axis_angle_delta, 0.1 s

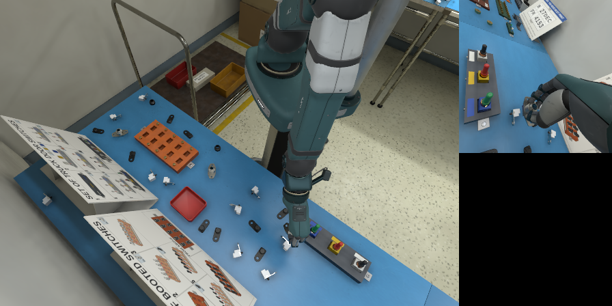R 162 435 116, -2 -3 -100, 28 96 -3, 15, tips 15 31 124, 24 62 126, 5 62 125. Base. Camera 415 581 870, -18 -50 -85, -95 30 2

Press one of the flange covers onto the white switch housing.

position: -5.5 4.5 0.6; rotation: 0.11 0.08 0.99 7.1; gripper: 0.0; thumb: 0.4 2.5 -1.0; index: -0.3 -1.4 -0.5; middle: 0.0 -1.1 -0.5
base: 0.0 0.0 0.0
